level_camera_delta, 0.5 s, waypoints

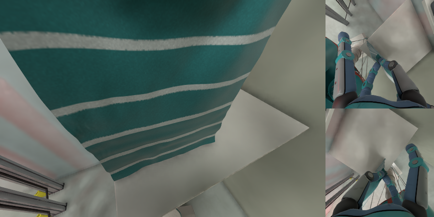R 144 -101 185, 8 95 30, 19 28 -94, 0, tips 0 5 119, 75 0 121, 0 18 119, -76 0 121. L -79 -110 94, -8 96 25, -43 -26 86, 0, tips 0 6 125, 83 0 119, 0 -6 124, -75 0 122. Base. Head -6 42. Camera 297, 0 67 74, 100 0 0

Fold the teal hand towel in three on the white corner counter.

R500500500t500519483i500500501m500473482r500500501 L500500500500500500501t500469475i501500500m500539463r500500500 B500500500
